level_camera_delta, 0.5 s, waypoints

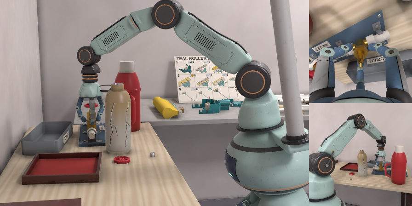R -249 361 1596, 0 100 0, -72 1 -70, 45, tips 0 -31 147, 26 15 147, -26 15 146. Base. Camera 1227, 0 18 98, 100 0 0

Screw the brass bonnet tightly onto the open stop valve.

R500500500500379500500t500500500i500500500m499500500
